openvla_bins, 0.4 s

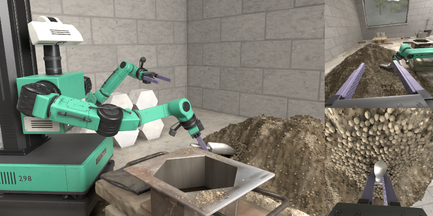R 184 178 1188, 50 79 36, -8 -37 92, 17. L 4 -138 1420, 72 29 -63, -68 17 -71, 80. Camera 633, -3 -98 -21

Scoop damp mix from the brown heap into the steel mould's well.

128 128 128 128 128 128 0 128 128 128 128 128 128 255
